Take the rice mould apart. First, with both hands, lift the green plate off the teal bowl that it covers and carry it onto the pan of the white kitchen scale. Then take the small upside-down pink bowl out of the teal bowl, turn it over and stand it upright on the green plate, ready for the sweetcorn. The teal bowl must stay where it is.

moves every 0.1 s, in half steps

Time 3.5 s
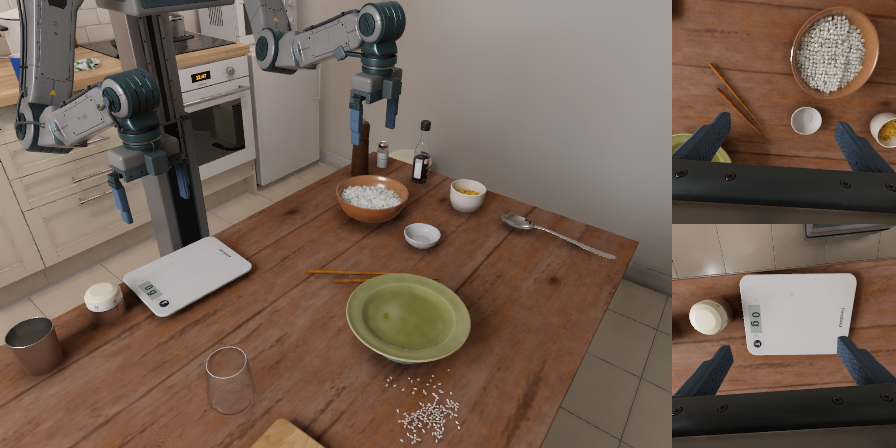C534 R420615432500600500564500577110e349594478 L523592473500600500563500577110e467565539

R499496503500500500493 L499498503500500500493
R504496499501502497500 L500496500498498501500
R514494495503502493485 L499496496494498502485
R527490486505506487500 L503496486486494505500
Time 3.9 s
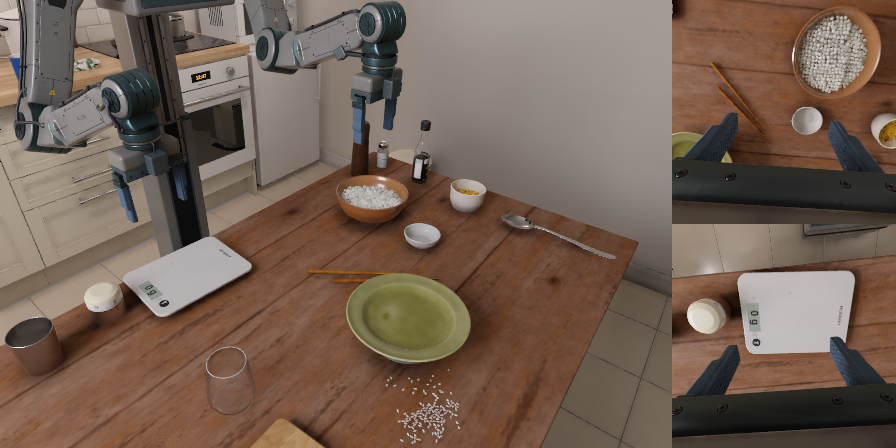C534 R421614431502600501564498577095e349593477 L523592472499600498563502578095e467565539

R545484477507510478493 L504496478478490507492
R562480467511514471500 L508494468471486510500
R578476459515516461492 L509492460463482513493
R588472452517518457500 L510492454458480516500
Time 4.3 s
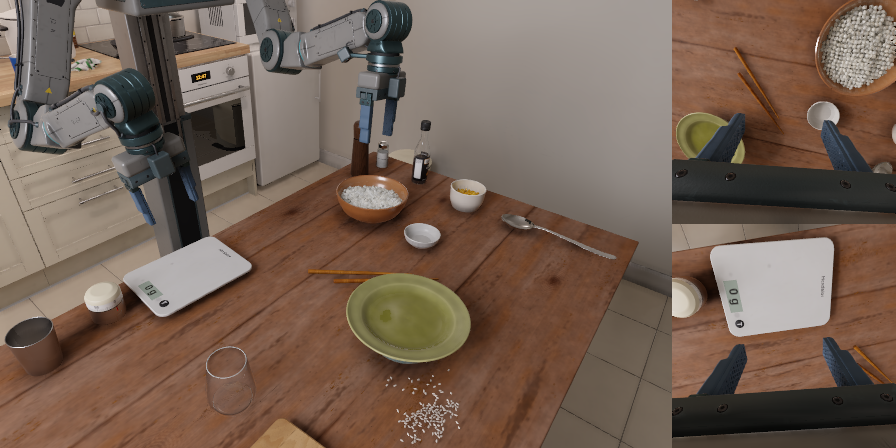C534 R431612425518598507568483571080e351591472 L524592467495598482556518581080e470566541

R593468452517520454493 L510492450456478518492
R594466450517520454500 L510490450456478518500
R595466448516520453492 L510488450455478516493
R595466448517520454500 L511488452455478516500
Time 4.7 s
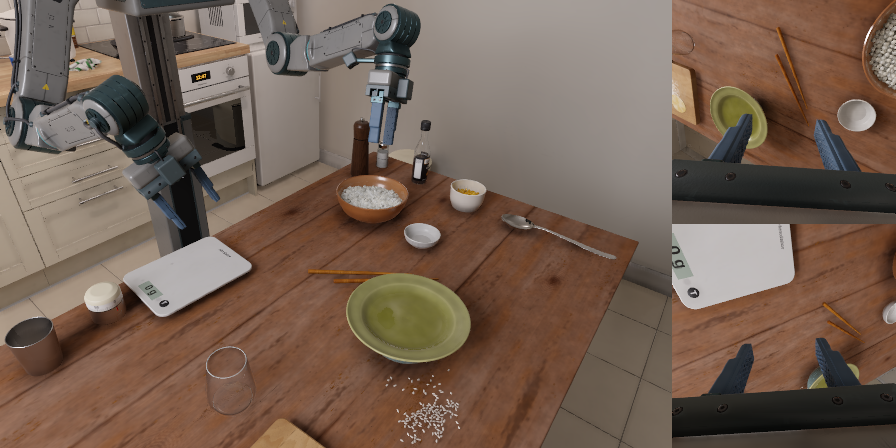C534 R446607417543590513568459561065e354587465 L526591458489590459544541580065e473568544

R594464446519522453492 L511488452455478516492
R596462445520522455500 L512486451455478516500
R598460445521522457493 L514484449455478516492
R600456444524522457500 L516484448455478516500
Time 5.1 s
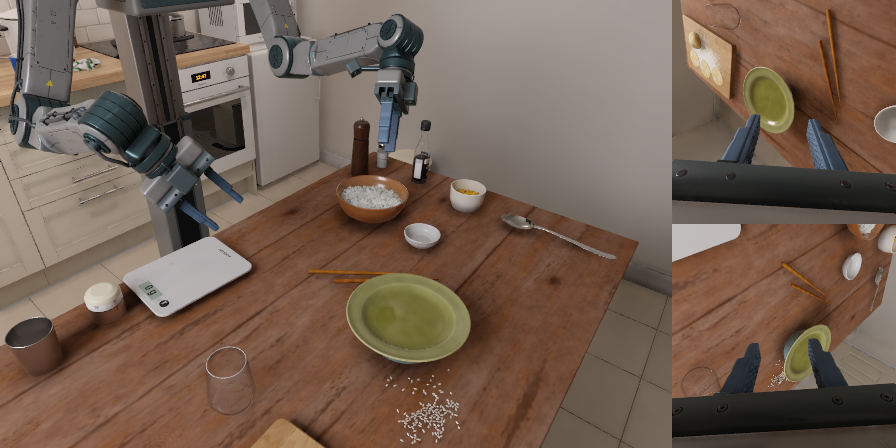C534 R461602408564575516562437547050e360584460 L528589450488577437530563572049e474571548

R603452445525522459492 L516486448455476516493
R603450442526522460500 L516486448454476514500
R605448441527524462492 L516484448454474514492
R603448442529524461500 L517482450454474514500
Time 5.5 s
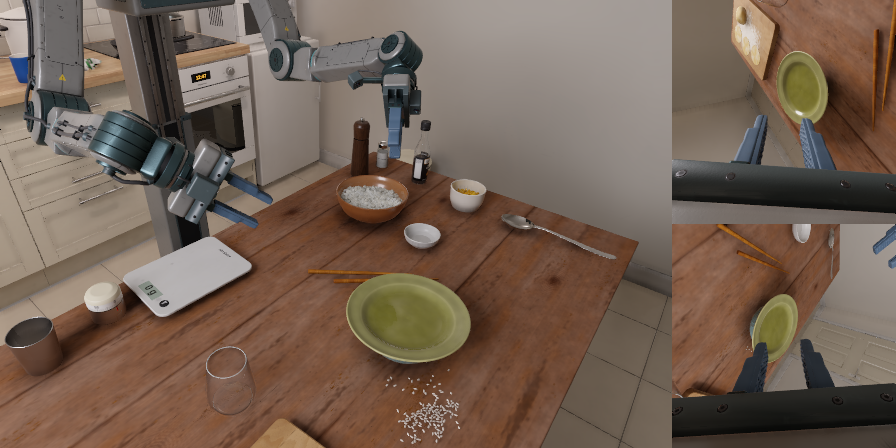C534 R477595398581557517551419529034e371580456 L531587441493558419516581557034e473573550

R603448442529524461500 L517482450454476514500
R597450444529522464500 L517484454457476515500
R589454449525520466500 L515484458460478513500
R571460459521516474500 L515486468468482510500
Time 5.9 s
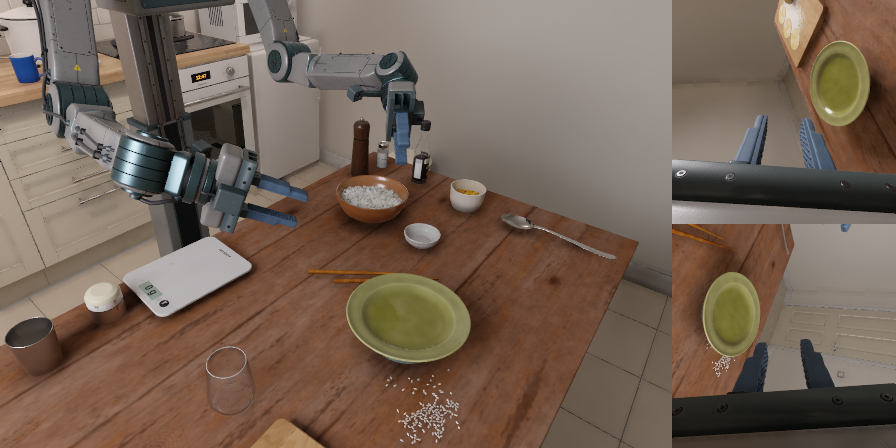C534 R493588389592537515536407510034e384574452 L533585433500538407503593538034e472574551

R553470471515512480500 L509488477476488507500
R532478483508508487500 L507490488483492504500
R517486493
hold
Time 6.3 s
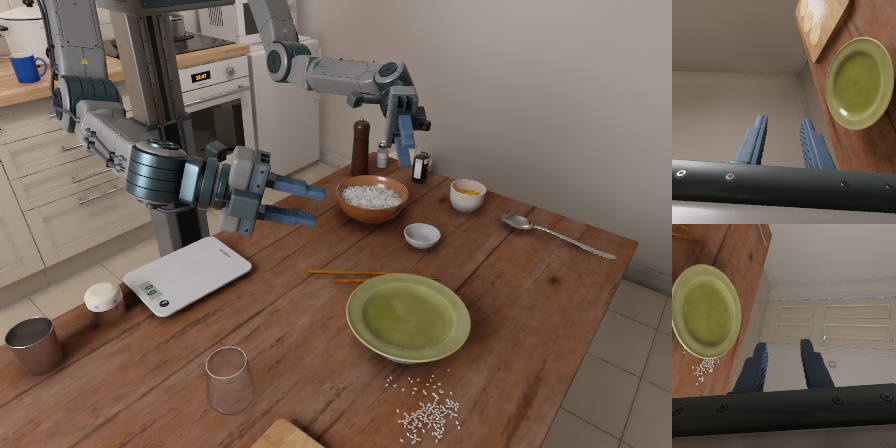C534 R498585386595530512529404504034e390571451 L535584430503529404499596529034e472574550

hold
L499496503
hold
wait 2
R499494506 L498494504
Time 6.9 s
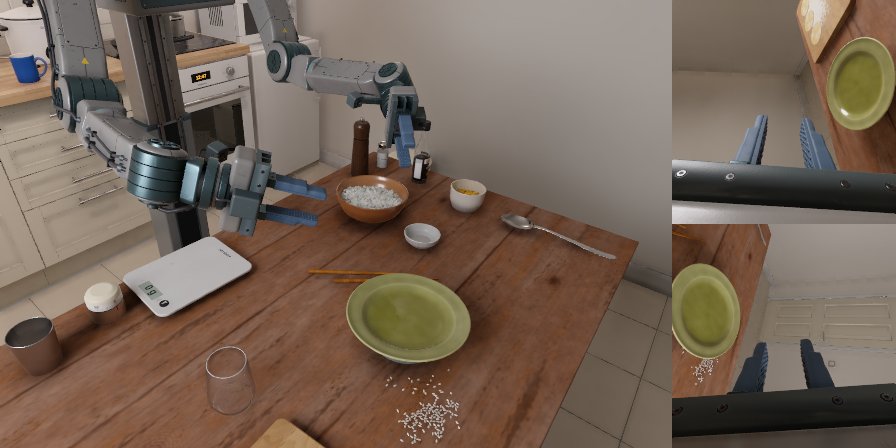C534 R499585386595529512529404504034e390571451 L535584430503529404499596529034e472574550

R498492508 L497492507
hold
hold
hold
L499496503
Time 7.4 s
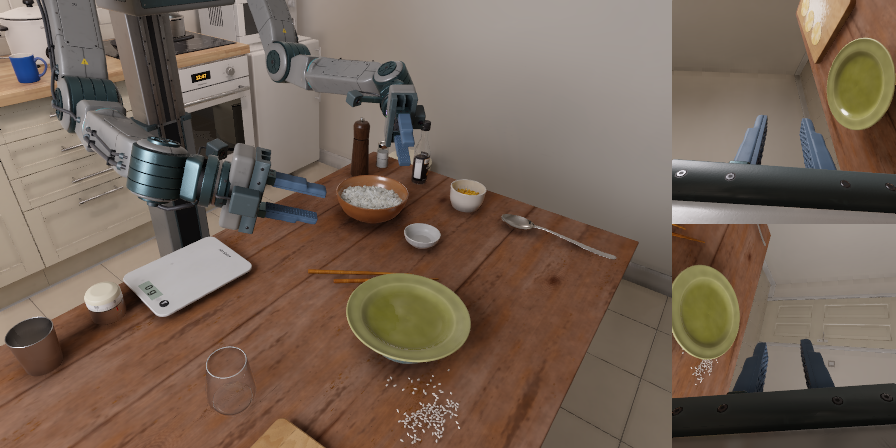C534 R498584386595529512529404504034e390571451 L534584431503529404499596529034e471575551

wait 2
R499500503 L499500503
R499510503e508508497 L499510503e505508497
R499524503e508522497 L499524503e505524497
R499538503e506538498 L501538504e505540497
